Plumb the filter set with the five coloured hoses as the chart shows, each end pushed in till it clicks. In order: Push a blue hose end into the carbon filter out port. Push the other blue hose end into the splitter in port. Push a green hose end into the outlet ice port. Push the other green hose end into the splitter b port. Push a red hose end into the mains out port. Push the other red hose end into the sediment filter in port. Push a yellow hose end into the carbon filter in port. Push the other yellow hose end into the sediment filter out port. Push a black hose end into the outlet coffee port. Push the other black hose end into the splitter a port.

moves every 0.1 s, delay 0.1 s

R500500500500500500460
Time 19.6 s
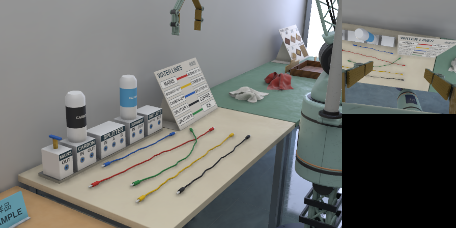C518 R518570744500600500555500584176e620433718

R499502497499500502460
R497504493498500504460
R494507486497501508460
R489512478495502512460
R487516471493503516460
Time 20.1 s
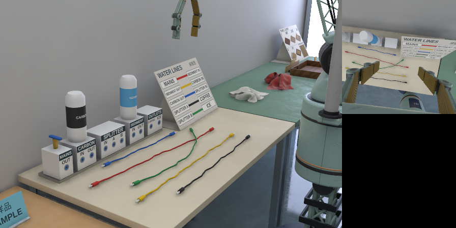C518 R515574738490599496555509583127e624432717

R485520467493503518460
R484522464495504518460
R484524463497504517460
R484525464499504516460
R484527464501504515460
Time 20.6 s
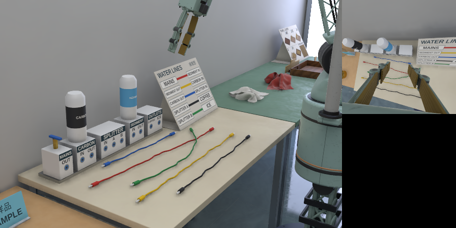C518 R506586719462592491555530578055e626431713

R485528464503504513500
R485529464505503511500
R486527467506502509500
R487523471507502507500
R489518474507502505500
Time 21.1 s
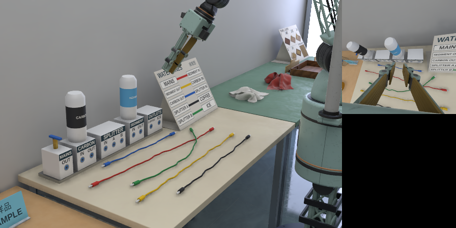C518 R499602702445584502554533578029e613435703

R489519474508501504500
R492516482506500503500
hold
hold
hold
